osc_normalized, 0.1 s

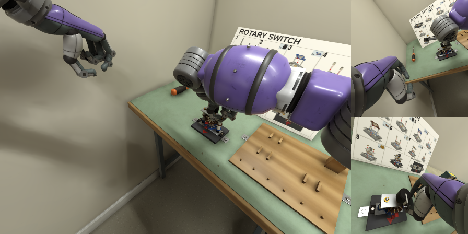R 563 49 64, 3 -5 -100, 58 -82 6, 0, tips 15 37 106, 19 57 108, 7 45 63, -11 43 56. L 400 335 235, 0 0 -100, -100 7 0, 7, tips 18 -31 107, 18 -63 108, 6 -43 74, -10 -40 66. Base. Head 25 42. Camera 180 35 394, 67 31 -67, 42 -91 0

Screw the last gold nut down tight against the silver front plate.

[0.000, 0.000, 0.000, 0.000, 0.000, 0.000, 1.00, 0.000, 0.000, 0.000, 0.000, 0.000, 0.000, 0.000, 0.000, 0.000, 0.000, 0.000, 0.000, 0.000, 0.000, 0.000, 0.000, 0.000, 0.000, 0.86, 0.000, 0.000, 0.000, 0.000, 0.000, 0.000, 0.000, 0.000, 0.000, 0.000, 0.000, 0.000, 0.000, 0.000, 0.000, 0.000, 0.000]
